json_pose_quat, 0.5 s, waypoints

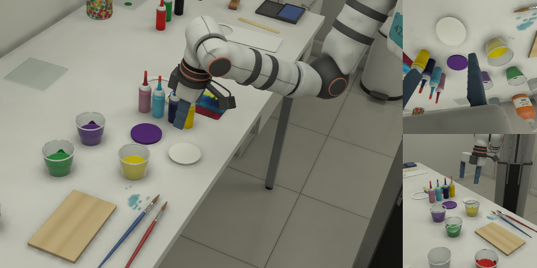R 435 -229 124, 13 -11 -99, 65 76 0, 96. Camera 786 664 839, -32 -72 -61, -93 34 9
{"arm": {"position": [0.435, -0.229, 0.124], "rotation": [0.080, 0.342, 0.936, -0.030], "gripper": 0.096}}

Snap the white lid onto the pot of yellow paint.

{"arm": {"position": [0.435, -0.228, 0.045]}}
